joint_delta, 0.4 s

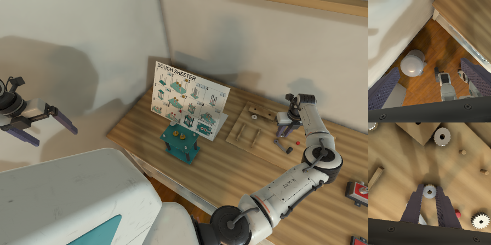R joints 82 80 -102 51 -79 74 -10, 359 -709 25, 0 0 -100, -34 -94 0, 25. L joints 131 31 -114 73 123 -99 37, 509 222 348, 0 0 -100, 0 -100 0, 128. Torso joints 392. Base. Camera 44 -180 890, 54 -8 -84, -30 -95 -10

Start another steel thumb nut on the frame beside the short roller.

R555532531567442564522475 B500500500
